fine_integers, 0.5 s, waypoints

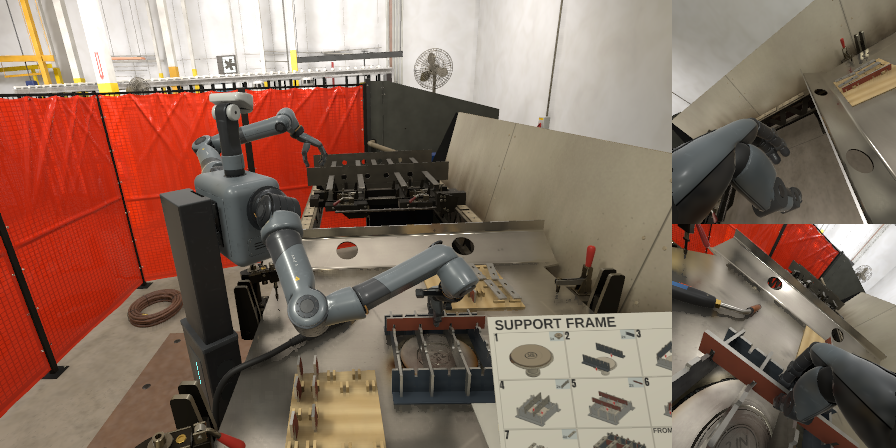R 346 -535 100, 2 4 -100, 64 77 4, 0, tips 17 39 123, 24 55 125, 6 55 124, -14 43 56. L 515 239 426, 0 -1 -100, -92 39 0, 45, tips 17 -16 123, 26 -78 125, 6 -77 125, -15 -78 121. Base. Camera -401 -1074 714, 58 75 -34, 78 -63 -5
34562,-53530,10045,10707,29522,741,0,1699,3862,12298,2418,5491,12500,560,5501,12406,-1357,4292,5602,51537,23912,42555,17394,-26114,83,4489,1720,-1617,12324,2636,-7779,12459,560,-7734,12478,-1538,-7806,12063,0,0,0

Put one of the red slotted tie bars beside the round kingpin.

34484,-53545,9735,10694,29490,928,33,2087,6571,11046,2319,3800,11761,560,4239,11734,-1347,4296,5594,51497,23972,42544,17398,-26117,92,4486,1713,-1626,12324,2660,-7847,12459,560,-7749,12482,-1538,-7808,12039,18,0,-1
